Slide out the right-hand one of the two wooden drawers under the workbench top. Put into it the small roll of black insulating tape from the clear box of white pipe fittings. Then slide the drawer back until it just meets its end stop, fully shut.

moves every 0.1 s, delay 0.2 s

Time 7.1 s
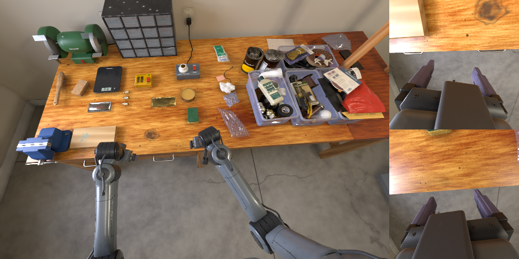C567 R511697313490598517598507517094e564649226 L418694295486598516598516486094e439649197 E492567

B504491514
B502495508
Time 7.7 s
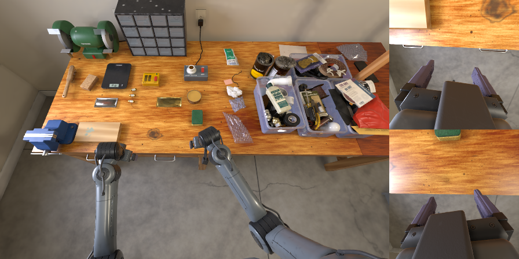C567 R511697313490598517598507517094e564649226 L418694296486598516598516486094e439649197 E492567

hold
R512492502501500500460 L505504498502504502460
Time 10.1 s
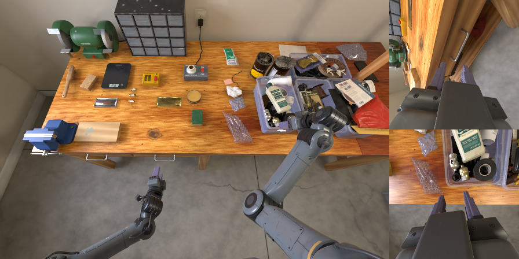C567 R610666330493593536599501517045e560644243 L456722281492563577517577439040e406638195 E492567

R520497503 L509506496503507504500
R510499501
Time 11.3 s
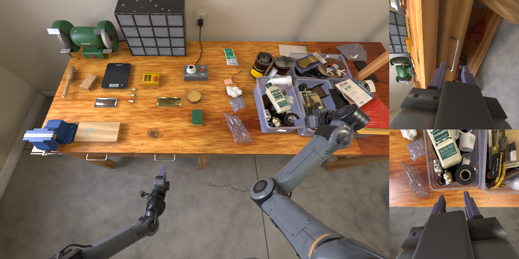C567 R625664332493592538599501516045e566641252 L459732286499557582501582443040e413642200 E492567

R500500500 L498518524
L500514520
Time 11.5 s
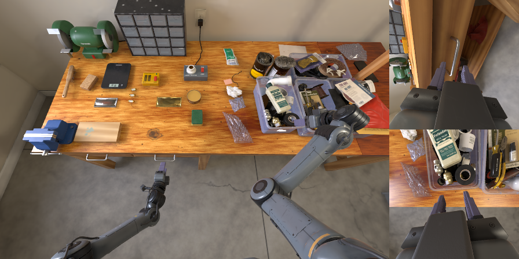C567 R625664332493592538599500516045e566641251 L458738293499557582501582443040e419643204 E492567

L500511516
L500508512
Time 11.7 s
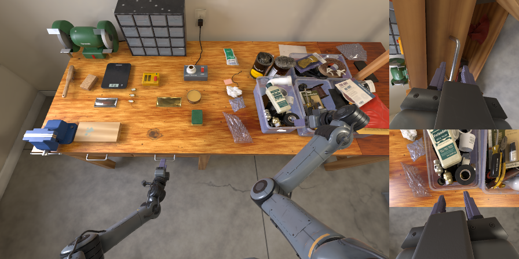C567 R625664332493592538599500516045e566641251 L457742299499557582501582443040e424645209 E492567

L500504506
L500502501
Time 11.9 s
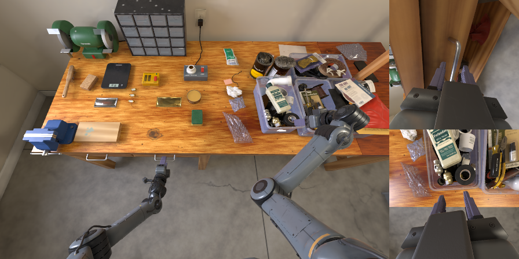C567 R625664332493592538599500516045e566641252 L457745303499557582501582443040e428645212 E492567

hold
L500500500500500500460
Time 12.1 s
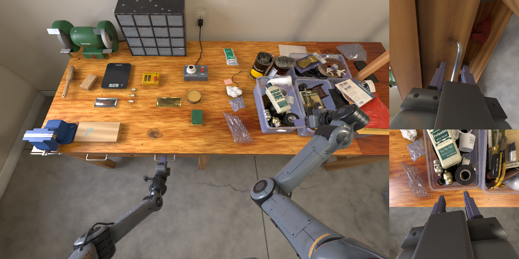C567 R625664332493592538599500516045e566641252 L457746305499557582501582443040e430645213 E492567

hold
hold
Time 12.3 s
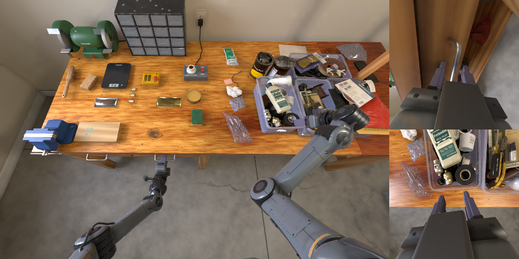C567 R625664332493592538599501516045e566641252 L457746304499557582501582443040e430645213 E492567

hold
hold
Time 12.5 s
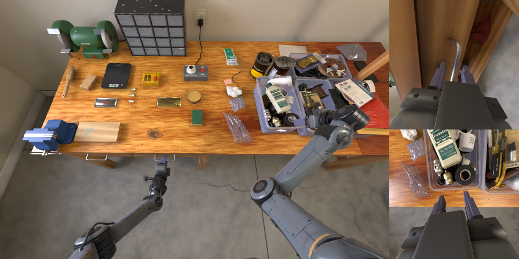C567 R625664332493592538599501516045e566641252 L457746305499557582501582443026e430645213 E492567

hold
R500501501500500499500 L500501497
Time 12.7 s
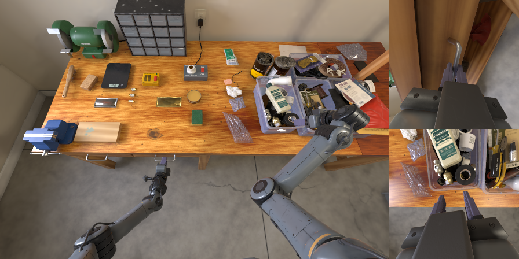C567 R625664332493592538599501516045e566641252 L457746305499557582501582443010e430645213 E492567

R501507506496499499500 L500501488
R503515511492497498500 L500501475
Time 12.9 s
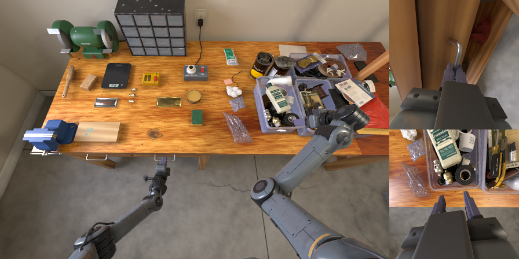C567 R625664332493592538599500516045e566641252 L457746305499557582501582443010e430645213 E492567

R504518512491497498500 L500501461
R502520512491497498500 L500501453
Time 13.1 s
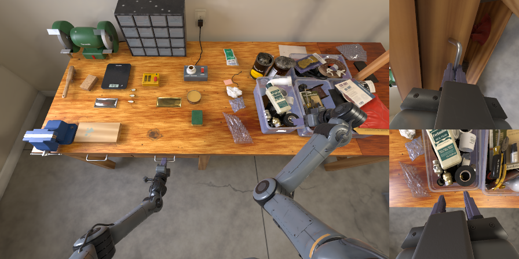C567 R625666334494594535598500517045e568642251 L457746303499557582501582443010e430646212 E492567

R502519513490496498500 L500501452
R503519513490496498500 L500501453
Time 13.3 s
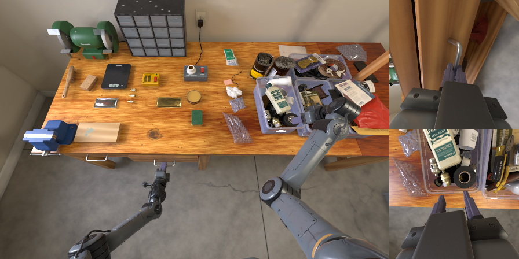C567 R626671338495596528598499520045e574641252 L457746295499557582501582443010e427646208 E492567

R503518514491496498500 L500501453e489498478
R503518513491496498500 L500501451
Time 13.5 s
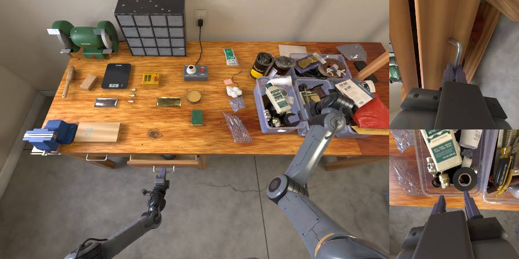C567 R626675341496598520597499523045e580640254 L457746286499557582501582443010e424646202 E492567

R503516511492497498500 L500501451
R502512508494498499500 L500501451
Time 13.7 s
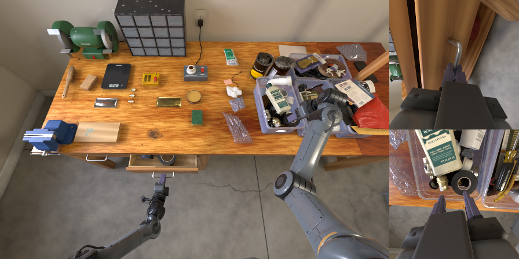C567 R627680345497599511596500527045e587636259 L457746274498557582501582443010e422645195 E492567

R500507503496499500500 L500501453
R501503500 L500501455
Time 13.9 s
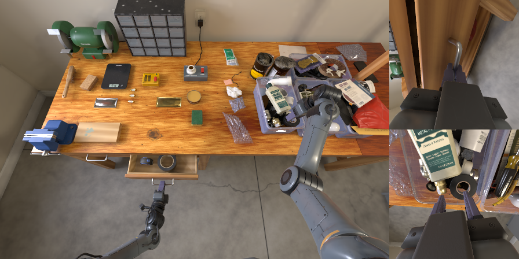C567 R627682347498600507596500528045e589634261 L457746267498557582501582443010e421645192 E492567

L500501460
L500501465
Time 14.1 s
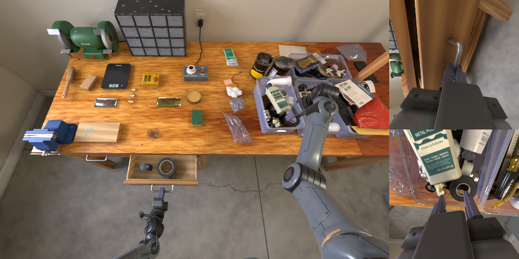C567 R628683348498600504596501529045e590632263 L457746259498557582501582443010e421645187 E492567

L500501472
L500501478
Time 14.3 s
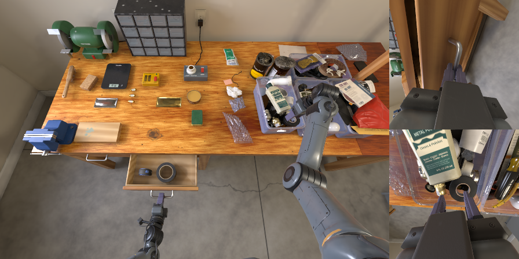C567 R628683348498600504596501529045e590632263 L457746252498557582501582443010e421644184 E492567

L500501484
hold
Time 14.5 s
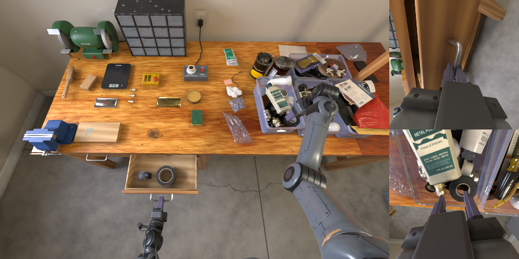C567 R628683348498600504596501529045e590632263 L457746248499557582501582443010e421644181 E492567

hold
hold
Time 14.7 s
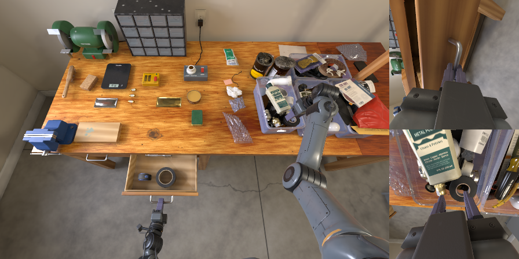C567 R628683348498600504596501529045e590632263 L457746246499557582501582443010e421644180 E492567

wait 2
R499501497
R499501496
hold
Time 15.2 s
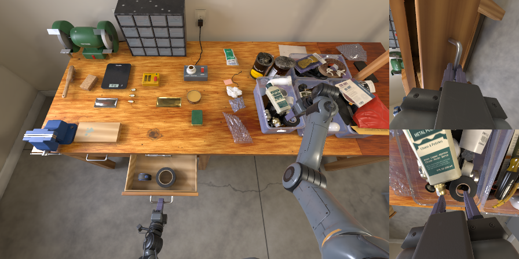C567 R628683348498600504596500529045e590632263 L457746246499557582501582443010e421644180 E492567

hold
hold
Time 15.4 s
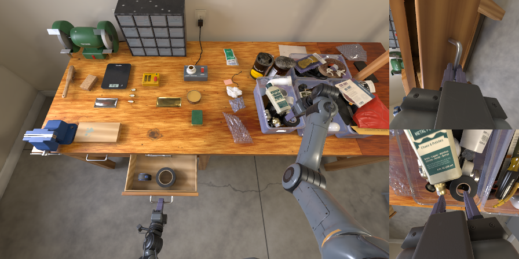C567 R627683347498600505596500529045e590633263 L457746246499557582501582443010e421644180 E492567

R500512499
R500521499
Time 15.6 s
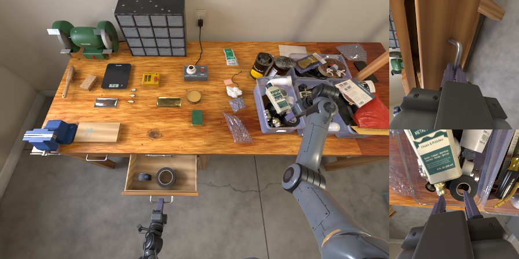C567 R627683347498600505596500529045e590633262 L457746246499557582501582443010e421644180 E492567

R499522499
R499519499
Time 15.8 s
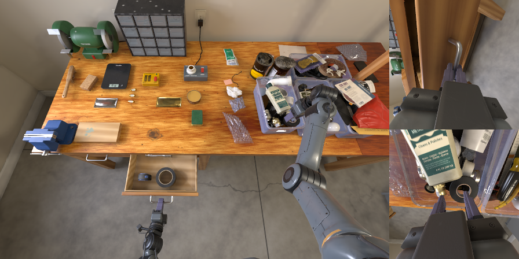C567 R627686347498600504596501529045e590632263 L457746246499557582501582443010e421644180 E492567

R500517499
R500515499
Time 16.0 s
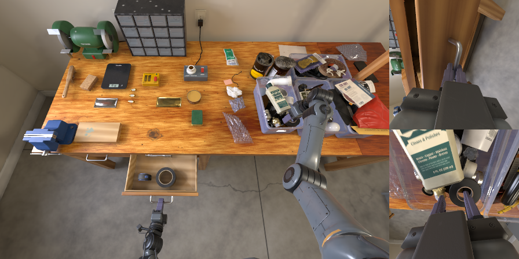C567 R627691348498600504596501529045e590632263 L457746246499557582501582443010e421644180 E492567

R500509499
hold
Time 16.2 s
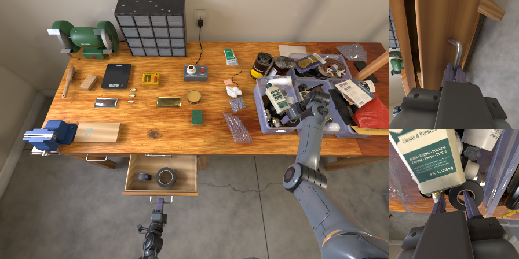C567 R627694348498600504596501529045e591632263 L457746246499557582501582443010e421644180 E492567

hold
R500501498500500499460
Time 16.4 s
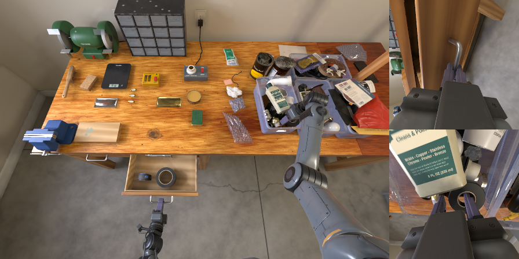C567 R627696348498600504596501529045e591632263 L457746246499557582501582443010e421644180 E492567

R500501498500500500460
R500501498500500500460
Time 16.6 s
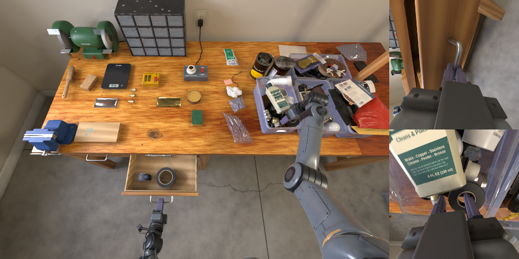C567 R627696348499600505596500529045e591632263 L457746246499557582501582443010e421644180 E492567

hold
R499501498500500500467
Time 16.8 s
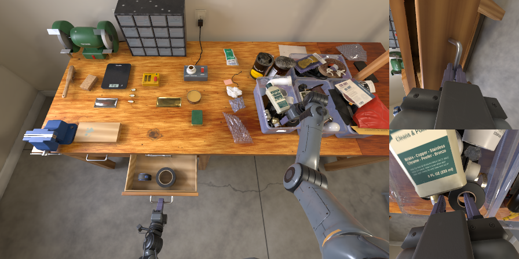C567 R627696348498600505596500529040e591632263 L457746246499557582501582443010e421644180 E492567

hold
R500499498
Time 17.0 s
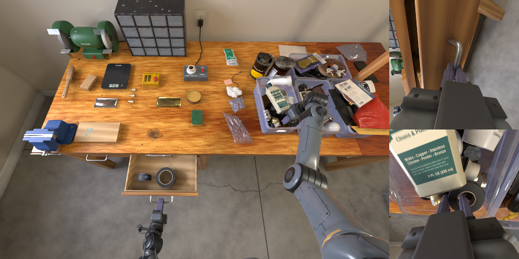C567 R627696348499600505596500529026e591632263 L457746246499557582501582443010e421644180 E492567

R500491498
R500480498
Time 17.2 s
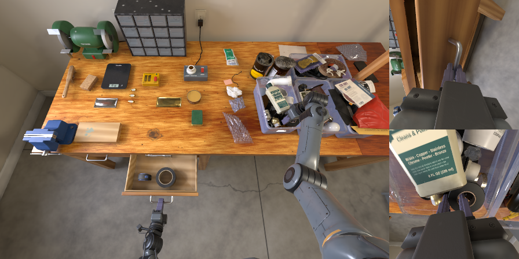C567 R627696348499600505596500529025e591632263 L457746246499557582501582443010e421644180 E492567

R498474497502498498500
R495472495504497496500
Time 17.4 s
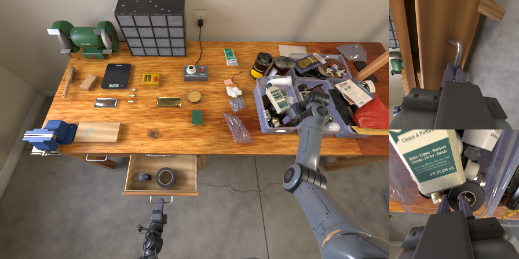C567 R627693348499600505596500529025e591632262 L457746246499557582501582443010e421644180 E492567

R492474491506496495500
R492476491507496495500
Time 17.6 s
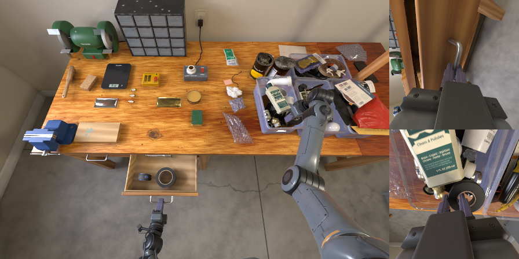C567 R627686347500600507595497530025e590634261 L457746246499557582501582443010e421644180 E492567

R493482492506497496500
R495488494504497497500
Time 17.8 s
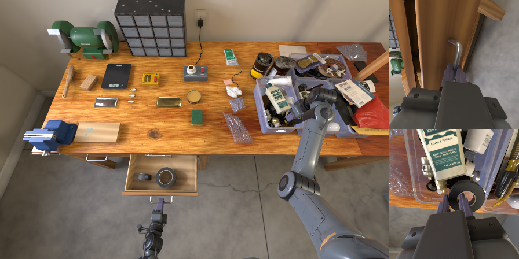C567 R625680345504599513594492533025e587637257 L457746246499557582501582443010e421644180 E492567

R497494496502498498500
hold
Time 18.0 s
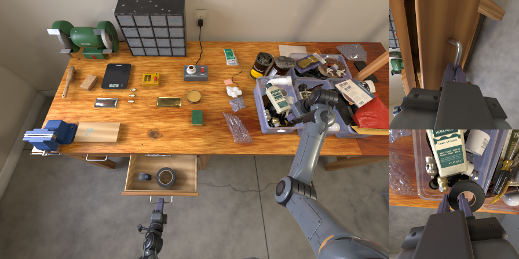C567 R623676344507598518593487535025e585640252 L457746246499557582501582443010e421644180 E492567

hold
hold
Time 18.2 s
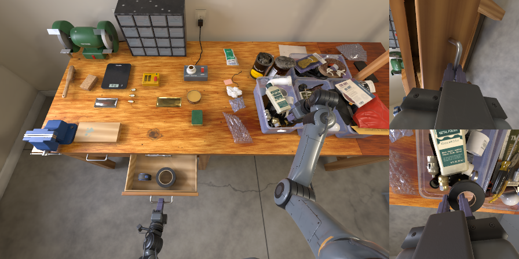C567 R623676344507598518593486535025e585640251 L457746246499557582501582443010e421644180 E492567

hold
R488501490502498499500
R475501481504494498500
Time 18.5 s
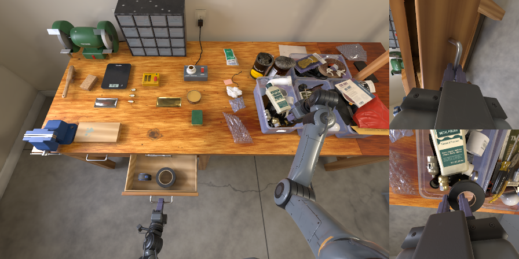C567 R623676344507598518593486535025e585640251 L457746246499557582501582443010e421644180 E492567

R464503473504492498500
R460502470505491498500
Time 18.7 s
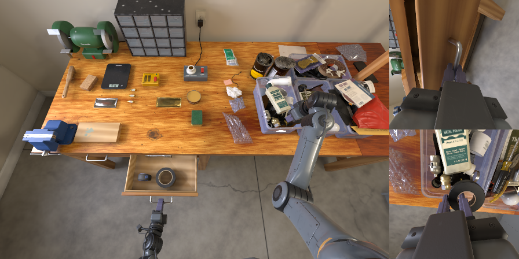C567 R619675341508597521591485537025e583641249 L457746246498557582501582443010e421644180 E492567

R457503469505490498500
R457503469505491498500
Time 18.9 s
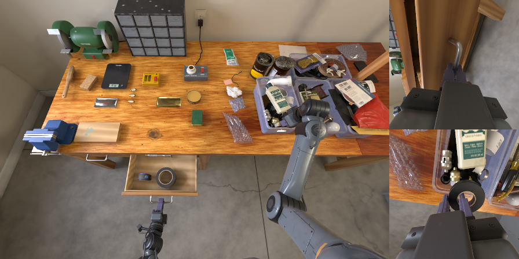C567 R611676335508596525589481543025e578645241 L457746246498557582501582443010e421644180 E492567

R457504471504491499500
R456507472503490499500
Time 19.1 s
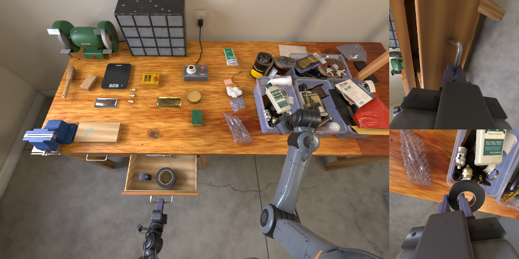C567 R602676328508595530585478548025e573648231 L457746246498557582501582443010e421644180 E492567

R454509474503491500500
R454510475502491500500
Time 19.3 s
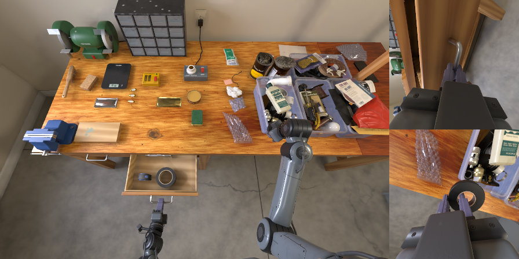C567 R592677322506594533581476553025e569649221 L457746246498557582501582443010e421644180 E492567

R453512476500491501500
R454514477499492501500
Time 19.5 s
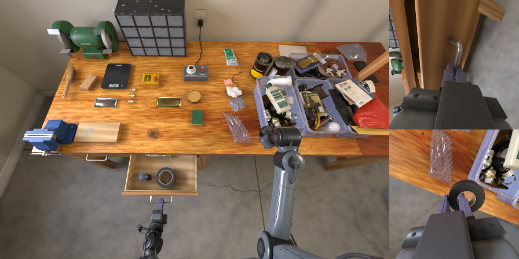C567 R579680315504593536576474560025e569649208 L457746246498557582501582443010e421644180 E492567

R453516479498492501500
R453518480497492502500
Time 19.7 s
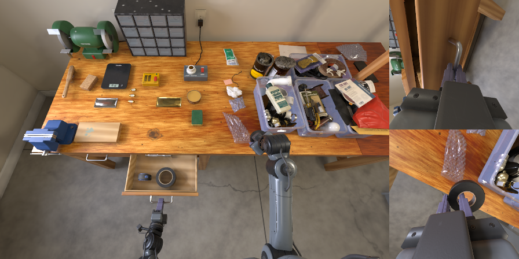C567 R572682311502593536573475563025e570649204 L457746246498557582501582443010e421644180 E492567

R452518481497492502500
R452518481497492502500
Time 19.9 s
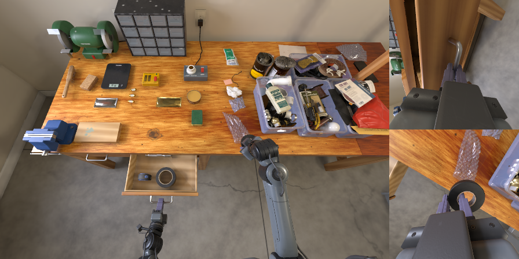C567 R561685307499594534569476568025e575648200 L457746246498557582501582443010e421644180 E492567

R453518480497492502500
R452517480497492502500
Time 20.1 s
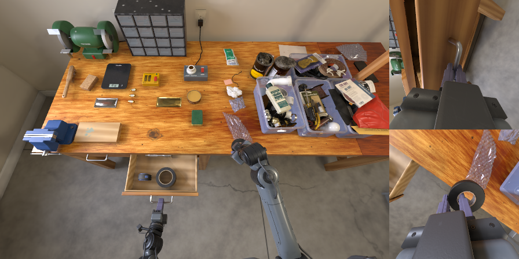C567 R551689302496595532565478573025e579648199 L457746246499557582501582443010e421644180 E492567

R453517481497492502500
R452517481497492502500
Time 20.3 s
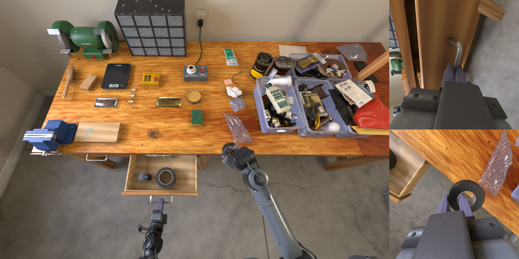C567 R540693298493595530561481577025e583647200 L457746246499557582501582443010e421644180 E492567

R452518480497492502500
R453517480497492502500
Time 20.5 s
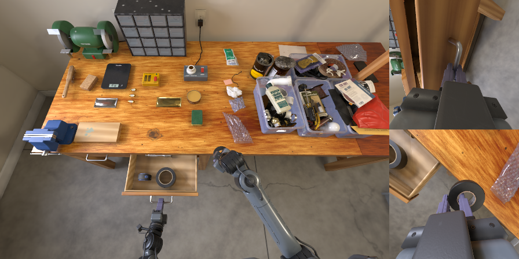C567 R530697294490596527556483581025e585647203 L457746246499557582501582443010e421644180 E492567

R453517480497492502500
R453518480497492501500
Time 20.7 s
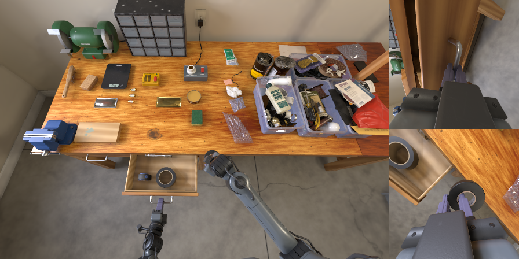C567 R516702289486596523550486585025e584648208 L457746246499557582501582443010e421644180 E492567

R455522481496492501500
R457527483496493501500
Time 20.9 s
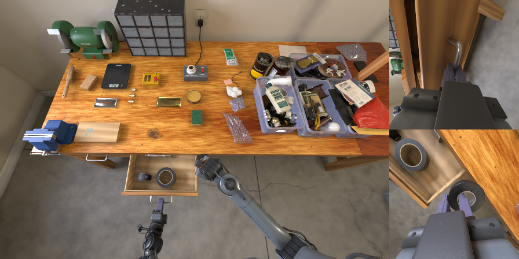C567 R509705285485597521546488588025e583648210 L457746246499557582501582443010e421644180 E492567

R463534486495494500500
R471541489494495499500
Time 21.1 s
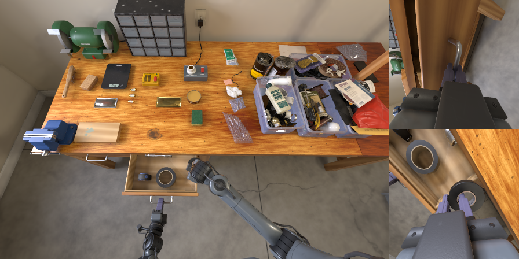C567 R499710282483597517541491591025e579649213 L457746246499557582501582443010e421644180 E492567

R481546494493497498500
R490549497493499496500
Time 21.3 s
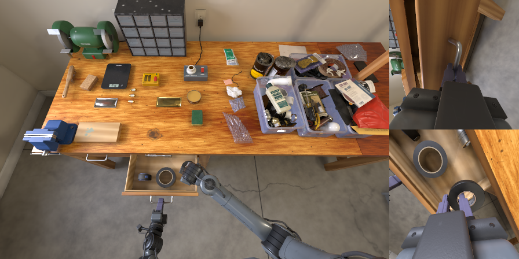C567 R491718279483598513537494593025e573650216 L457746246499557582501582443010e421644180 E492567

R495547500494499496500
R497543500494500497500
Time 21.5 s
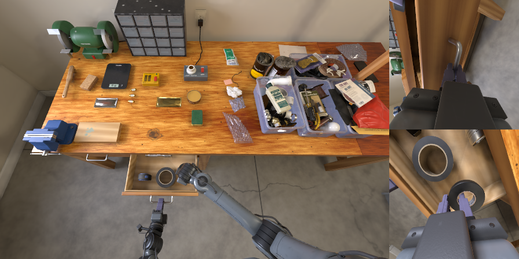C567 R487732278486599506535500594025e562649222 L457746246499557582501582443010e421644180 E492567

R499534499496500498500
R500525498498500499500
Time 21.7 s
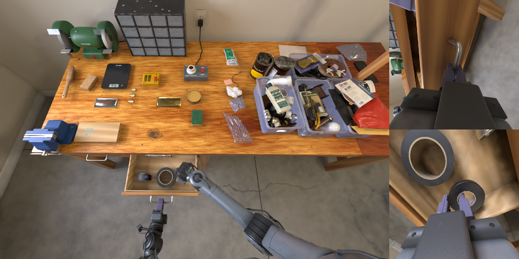C567 R486739279488599502535502594025e559648224 L457746246499557582501582443010e421644180 E492567

R501520498499500499500
R501517499499500499520
